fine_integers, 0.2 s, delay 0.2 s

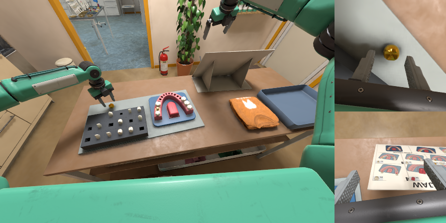R 821 -307 341, 42 -4 -91, 23 -96 15, 110. L 619 322 58, -1 0 -100, 72 -69 -1, 51. Base. Camera 131 -4 552, 62 -4 -78, -6 -100 0
82070,-30696,34148,29470,3888,6449,11000,61855,32206,5808,-28822,-12364,60,5131,0,0,0

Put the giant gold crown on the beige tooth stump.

82069,-30691,34151,29471,3886,6448,11000,61898,32141,5248,-28742,-12548,77,4531,-4,0,1
